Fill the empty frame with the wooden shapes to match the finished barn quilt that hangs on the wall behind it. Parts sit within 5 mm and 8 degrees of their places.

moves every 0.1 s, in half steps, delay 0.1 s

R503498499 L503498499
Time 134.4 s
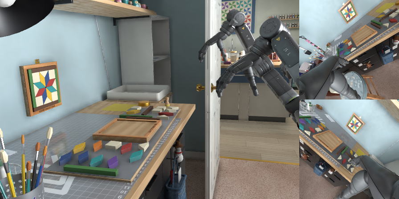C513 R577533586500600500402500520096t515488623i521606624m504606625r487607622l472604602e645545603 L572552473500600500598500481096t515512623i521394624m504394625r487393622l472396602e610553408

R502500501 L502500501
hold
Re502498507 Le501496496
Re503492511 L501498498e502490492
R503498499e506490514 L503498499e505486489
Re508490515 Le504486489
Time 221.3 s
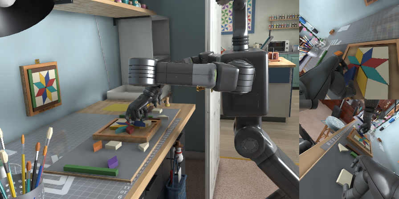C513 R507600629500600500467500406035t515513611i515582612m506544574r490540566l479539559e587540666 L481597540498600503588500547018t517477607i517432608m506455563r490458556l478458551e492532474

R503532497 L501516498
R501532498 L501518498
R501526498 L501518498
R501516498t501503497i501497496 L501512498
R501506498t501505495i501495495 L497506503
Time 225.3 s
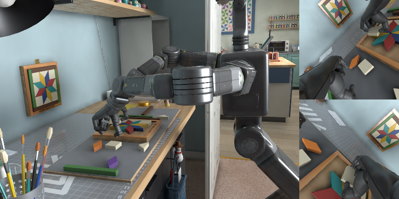C513 R455596542501600503401501517028t516518607i516576608m506545563r490542556l478542551e525530600 L457591489500600501585500447036t515488611i515418613m506456574r490460566l478461559e525533413

R488512479502514501500e494538452
R497506495e498528480
Re499514496
hold
R502498501
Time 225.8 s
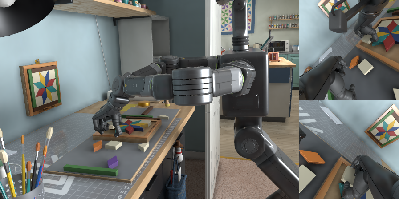C513 R451598535502600503404501529028t516518607i516576608m506545563r490542556l478542551e523539590 L457591489500600501585500447036t515488611i515418613m506456574r490460566l478461559e524534413

hold
hold
hold
hold
R505498506 L505498506
hold
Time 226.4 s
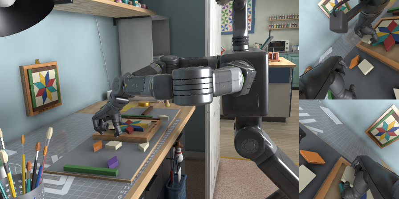C513 R451598535501600503404500529028t516518607i516576608m506545563r490542556l478542551e523539590 L457591489500600501585500447036t515488611i515418613m506456574r490460566l478461559e524533413

hold
hold
R501502503502494501500
R501508503502490501500e501516504
R501516504502490501500e499526504
R501518503e500528500
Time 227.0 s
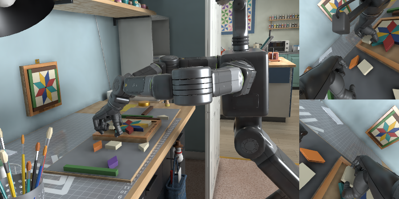C513 R451599536501600505403500526028t516518607i516576608m506545563r490542556l478542551e523540591 L457591489500600501585500447036t515488611i515418613m506456574r490460566l478461559e524533413

Re501522498
hold
R505498504e500516500
R507500504e501518503
R507500504
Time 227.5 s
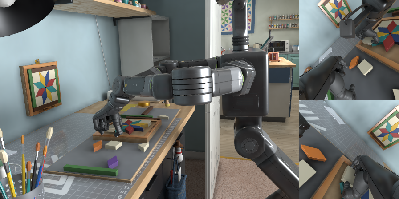C513 R451602536501600505403500523028t516518607i516576608m506545563r490542556l478542551e523544592 L457591489500600501585500447036t515488611i515418613m506456574r490460566l478461559e524533413

R505498504t500509498i501491498
R505498504t500503499i500497499
Rt500499500i500501500
Ri500501500
Rt500498501i500501500
